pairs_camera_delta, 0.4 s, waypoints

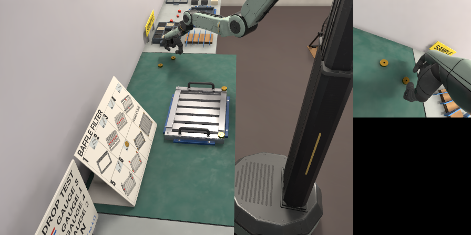R -19 -372 1787, 6 74 67, -78 -38 49, 22, tips 22 27 129, 22 85 130, 8 53 90, -13 48 79. Base. Camera 976, -6 -74 -67

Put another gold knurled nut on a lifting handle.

position x=+1 y=+34 z=+34 rotation rx=+0.5 ry=-0.2 rz=+0.3 grip=-1 thumb thumb_x=+0 thumb_y=+0 thumb_z=+0 index index_x=+0 index_y=+0 index_z=+0 middle middle_x=+0 middle_y=+0 middle_z=+0 ring ring_x=+0 ring_y=+0 ring_z=+0 | base forward=+0 left=+0 turn_left=+0.0
